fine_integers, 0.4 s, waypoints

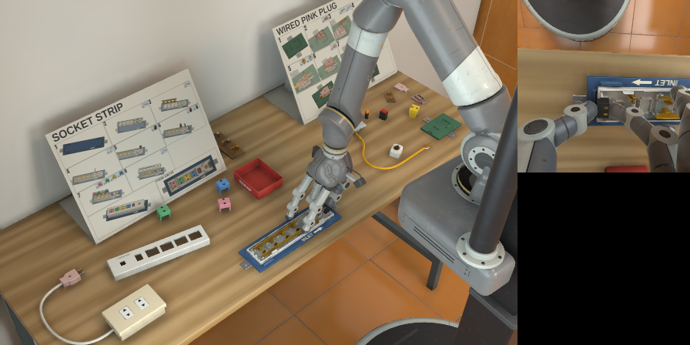R 397 149 35, 1 8 -100, -9 99 8, 14, tips 0 -21 174, 30 96 176, 0 17 177, -30 95 176. Base. Camera -527 1008 1318, 60 -42 -68, -58 -82 0
39659,14898,3454,-1334,31256,1220,1417,0,-2063,17433,3034,9624,17621,0,1684,17673,-3034,9457,17616,0,0,0

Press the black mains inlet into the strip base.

39640,14899,3661,-1332,31264,1211,3137,0,-2675,17548,3034,11705,16314,0,2762,17800,-3034,12000,16072,4,1,0
